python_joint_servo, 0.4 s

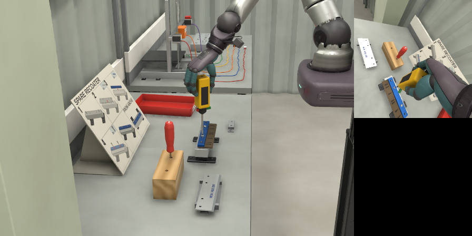R joints 49 37 61 123 110 -12 -152, 472 81 250, -1 -2 -100, 82 57 -2, 36, tips 18 21 124, 21 72 125, 5 71 125, -13 67 121, -28 67 109. Torso joints 864. Base. Camera 330 1484 752, 15 -91 -39, -99 -15 -3
arm.servo_j([0.862, 0.651, 1.067, 2.155, 1.919, -0.214, -2.646])
arm.gripper.move(0.036)
arm.move_thumb(0.018, 0.021, 0.124)
arm.move_index(0.021, 0.072, 0.125)
arm.move_middle(0.005, 0.071, 0.125)
arm.move_ring(-0.013, 0.067, 0.121)
arm.move_little(-0.028, 0.067, 0.109)
torso.move(0.864)
base.move(0.000, 0.000, 0.000)

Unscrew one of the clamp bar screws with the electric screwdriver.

arm.servo_j([0.992, 0.688, 1.218, 2.151, 2.005, -0.315, -2.762])
arm.gripper.move(0.021)
arm.move_thumb(0.018, 0.050, 0.115)
arm.move_index(0.020, 0.055, 0.120)
arm.move_middle(0.005, 0.063, 0.123)
arm.move_ring(-0.012, 0.064, 0.121)
arm.move_little(-0.028, 0.068, 0.109)
